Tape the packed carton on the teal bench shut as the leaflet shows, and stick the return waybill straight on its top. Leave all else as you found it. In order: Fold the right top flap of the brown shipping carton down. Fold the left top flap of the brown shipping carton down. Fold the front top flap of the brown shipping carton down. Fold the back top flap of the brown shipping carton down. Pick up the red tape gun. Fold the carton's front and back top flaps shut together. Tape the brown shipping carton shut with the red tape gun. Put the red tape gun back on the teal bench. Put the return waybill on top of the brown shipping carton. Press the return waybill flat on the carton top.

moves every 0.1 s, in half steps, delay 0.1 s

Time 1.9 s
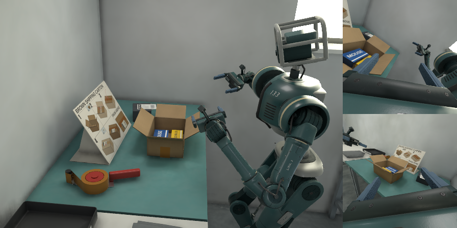C525 R574642668415506448450460577110e667687661 L545641563491507599592463511110e601682477

hold
R500494500 L500494500
R500480500e499482501 L500480500e500482500
R500464500e500464500 L500464500e500464500
R500456500e500456503 L500454500e499456499
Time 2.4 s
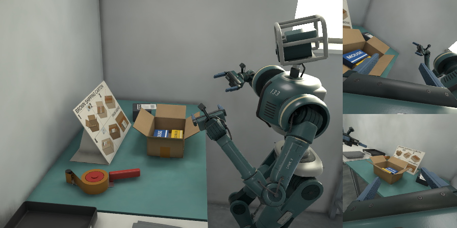C525 R574637668415506448450460577110e667683662 L545636563491507599592463511110e601678477

R500454500e499458504 L500454500e496458499
R500458500e499460501 L500460500e500460500
R500472500e501464490 L500472500e507466501
R500488500e502480489 L500488500e507482501
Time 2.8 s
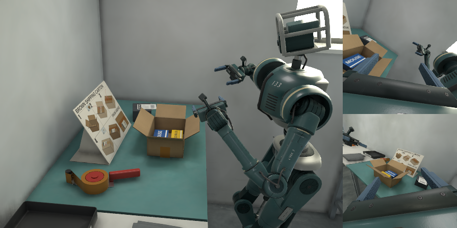C525 R574628668415506448450460577110e667674662 L545628563491507599592463511110e601669476

R500498500
hold
hold
hold
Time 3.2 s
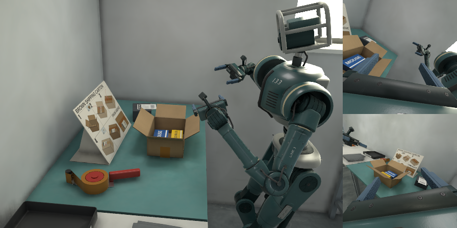C525 R574628668415506448450460577110e667673661 L545627563491507599592463511110e601668477

B501501501
B509506509
B520512520
B527517526
B524515523
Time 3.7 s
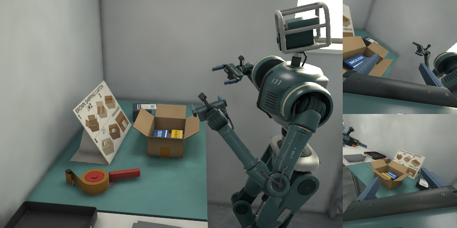C525 R565628661417506445447460575110e655673657 L541627555487507599592464515110e599668470

B512508512
hold
hold
L501500501
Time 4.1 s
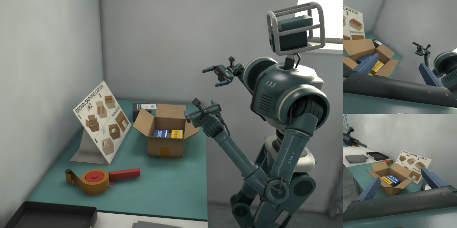C525 R558628655419506442445460574110e650673655 L536627548484507598591464518110e599668467

hold
hold
hold
hold
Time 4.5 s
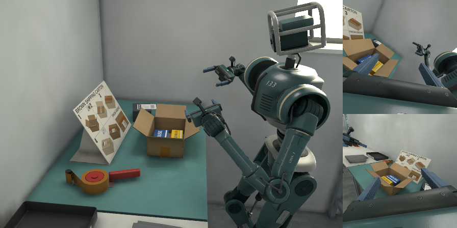C525 R558628655418506442445460574110e651673655 L537627548484507598591464518110e599668467

hold
R494506500 L493506502491494495500
R487512499500502500500 L486512506483486489500
R479518500500504500500 L475522512471478484500
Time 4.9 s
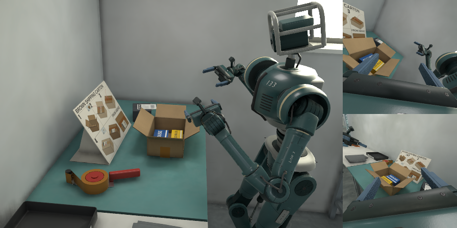C525 R556629655418506443446460574110e650674655 L535629549479514597589461525110e597666464

R472522498501504499500 L465534514461472478500
R463528499501506499500 L457546518454466477500e442452496
R456532501501506496500 L451558521451462477500
R450536501501504493500 L447566522451460480500
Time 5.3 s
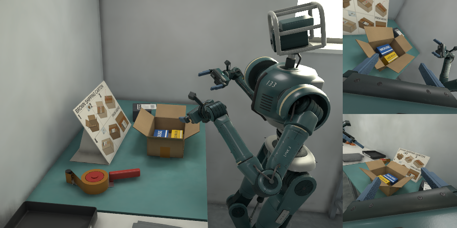C525 R548636655416508446448461576110e648675654 L526639553463550579572462558110e585656464

R445536501501502490500 L443572524448460483500
R441534503501500487500 L442580525448460488500
R439534504499500483460 L445582525451460491500
R439534504499498480460 L456572522459464495500
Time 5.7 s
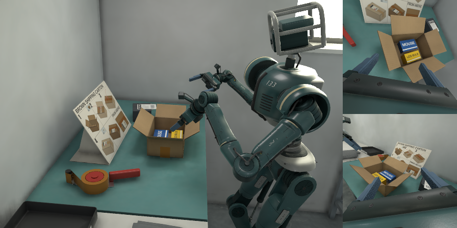C525 R535644655417516446444466576106e641674662 L514656559451578540547484587110e570649478

R441530506500496476460 L467554519469470499500
R439528507499496472460 L479534511482482499500
R439528507499496469460 L490518505490492499500
R441530508500494467460
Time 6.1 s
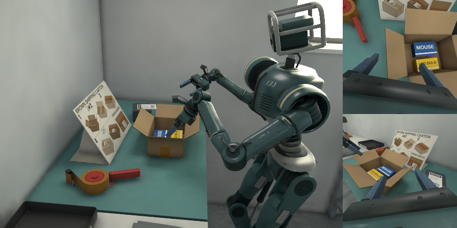C525 R521650657424532443436479574070e629667675 L509665561447583519533500594110e565648487

R442530510501492466500
R442532510504494466500 L500500500500500500500
R448536509508494467500
R455536511511496470500
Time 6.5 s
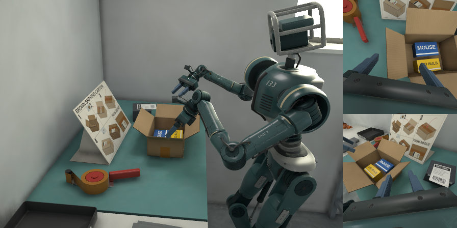C525 R509658659438552441428495570039e614655687 L509665561447583518533500595110e565648487

R462534509512496475500
R471530508512496481500
R478526507512498487500
R486518503508500491500
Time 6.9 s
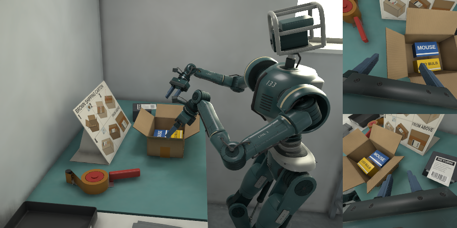C525 R502665661449566445426500568039e603646690 L509665561447583518533500595110e565648487

R492512503504500496500
R496506502
hold
hold
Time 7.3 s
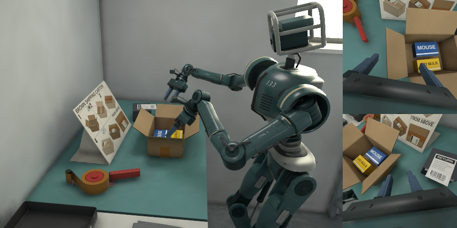C525 R501666661451568446426500568039e602646690 L509665561447583518533500595110e565648487

R500500500
hold
L501500501e492478488
Le485452475
Le482440473
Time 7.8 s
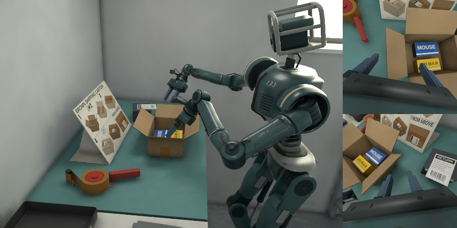C525 R501666661450568446426500568039e602646690 L509665561447583518533500595110e563643485

Le483436474
Le486436477
L501500501e487434485
Le490438488
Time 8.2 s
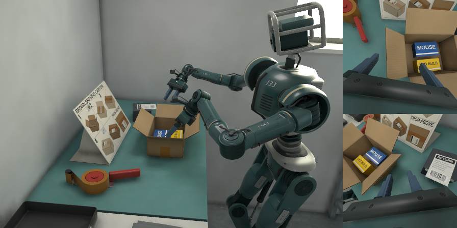C525 R501666661450568446426500568039e602646690 L509665561447583518532500595110e560632481

L500500500
hold
hold
R498518493501498499500 L500506500
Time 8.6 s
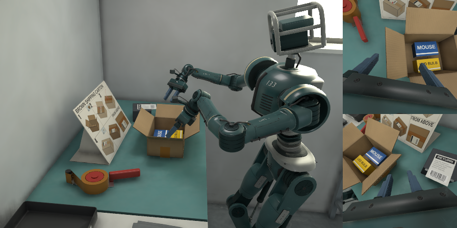C525 R501666661450568446426500568039e602646690 L509665561447583518533500595110e559624479

R499536483500494500500 L500516500
R499540472500490500500 L500532500
R498534460500488500500 L503546503
R498512458500488500500 L503548508
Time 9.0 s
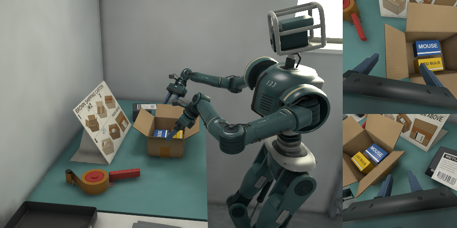C525 R501674655454568443422500562039e600649688 L509671562447583518533500595110e560628479

R498488458500488500500 L501538514
R498466458500486500500e473500491 L503516524
R498454449500484500500e467498489 L503494532
R496456439500480500500e460498485 L503472538
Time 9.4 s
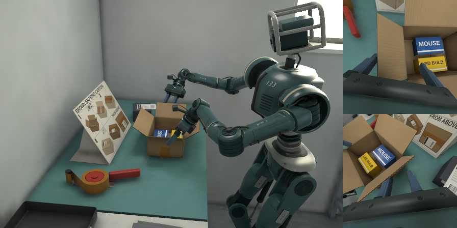C525 R500668645461568438416500554039e594650686 L510675567447583518532500595110e559630484

R497464432500478500500 L503460544
R497480427500482500500 L504460552e481474545
R496496424499486501500 L506464559
R497518429 L504476564
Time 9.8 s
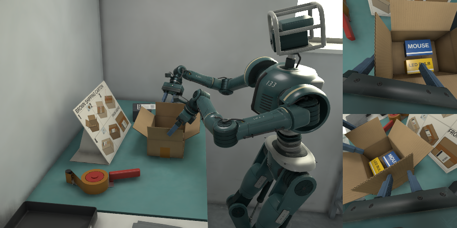C525 R499664630470569434409500541039e585651681 L511667577447583518532500595110e555626494

R496536439 L503488568
R497552459 L506504568
R499560475499500499500 L506518565
R499558489 L503530557
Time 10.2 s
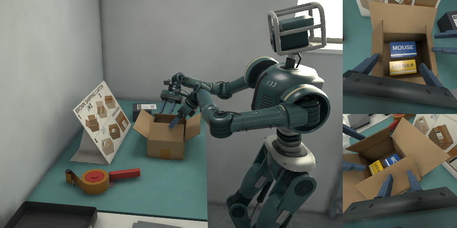C525 R498673619470568433409500541039e584656677 L512668592447583518532501595110e553626508

R501550499 L501540547
R500532503 L502546534
R500516506503500500503 L501546523
R499506504 L499542513501500499500
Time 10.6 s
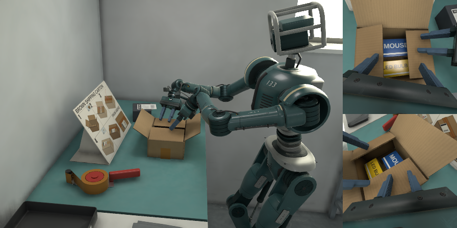C525 R498678619470568433409500541039e585658676 L512675599447583518532501595110e554629515

R495496506503498497509 L499536507
R485472508506494497500 L499522504
R473448505508492497510
R462446500508488497500
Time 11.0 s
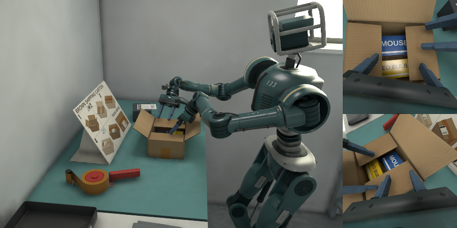C525 R495672619474571434407500537059e579654675 L512681600447583518532500595110e555632517

R451456491508484497510
R439466466511482497500
R432472444513480498508
R433476434510480498500
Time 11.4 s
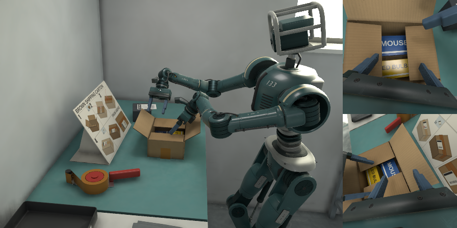C525 R482664612485576437403500523077e561646663 L512681600447583518532500595110e555632517

R440484438508486500503
R453498454506492500500
R466510472503496500500
R480522487
